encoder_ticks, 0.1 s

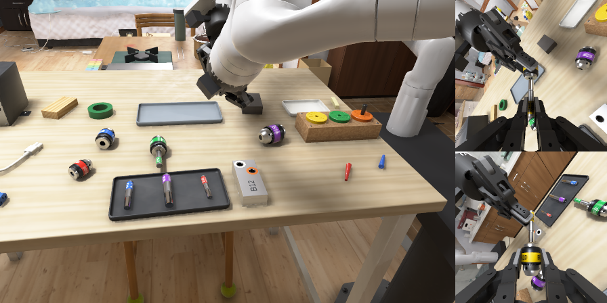R joints -10 61 -44 42 -16 81 33, 672 -51 170, -14 79 -59, 65 -38 -66, 29. L joints -16 54 -50 63 -13 53 130, 695 37 176, 14 -79 -59, -65 38 -66, 9. Camera 708 609 413, -5 -83 -56, -100 3 5
1939,2745,1551,2529,1861,2973,2428,29,1864,2662,1478,2765,1895,2651,3530,9

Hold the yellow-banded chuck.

1939,2745,1551,2529,1861,2973,2428,0,1866,2660,1477,2771,1895,2644,3529,0
